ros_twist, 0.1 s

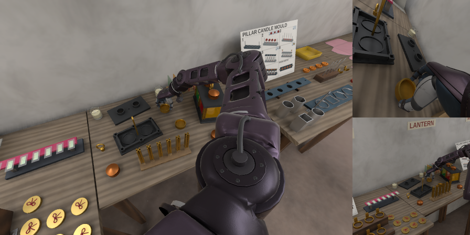R 445 -475 33, 1 0 -100, 94 35 1, 31, tips 13 9 105, 13 67 105, 5 37 59, -8 34 53, -18 33 48. Base. Head -56 50. Camera 94 -68 587, 37 -53 -77, -82 -57 0

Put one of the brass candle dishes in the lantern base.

twist: {linear: {x: -0.007, y: 0.173, z: 0.077}, angular: {x: 0.00, y: 0.00, z: 0.00}}
gripper: {position: 0.016}
thumb: {thumb_x: 0.000, thumb_y: 0.000, thumb_z: 0.000}
index: {index_x: 0.000, index_y: 0.000, index_z: 0.000}
middle: {middle_x: 0.000, middle_y: 0.000, middle_z: 0.000}
ring: {ring_x: 0.000, ring_y: 0.000, ring_z: 0.000}
little: {little_x: 0.000, little_y: 0.000, little_z: 0.000}
cmd_vel: {linear: {x: 0.000, y: 0.000}, angular: {z: 0.00}}
head: {pan: 0.00, tilt: 0.00}
